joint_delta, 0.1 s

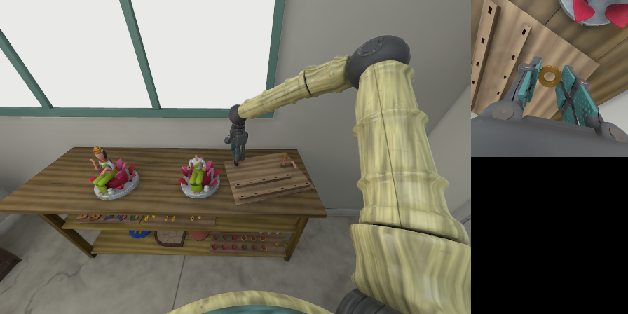R joints 126 33 33 93 -57 -58 -65, 806 -273 155, -1 -1 -100, 98 18 -1, 35. Torso joints 642. Base. Head -19 38. Camera 132 -29 703, 75 -25 -61, -32 -95 0

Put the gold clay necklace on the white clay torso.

R505459526494525486529488 B500500500
